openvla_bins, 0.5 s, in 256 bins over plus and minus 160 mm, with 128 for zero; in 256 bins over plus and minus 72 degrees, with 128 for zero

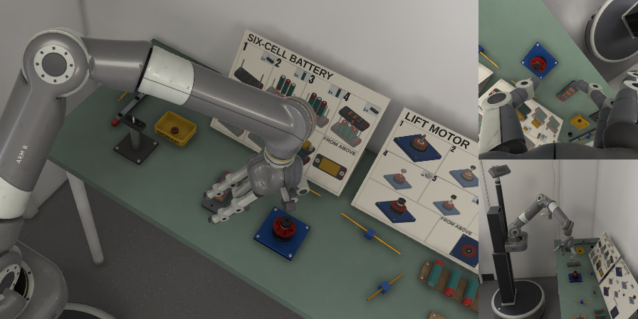R 60 95 1146, -10 57 81, -98 10 -19, 70, tips 0 -48 175, 30 122 159, 0 46 176, -30 123 158. Camera 1984, 10 -57 -81

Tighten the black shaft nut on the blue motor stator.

done
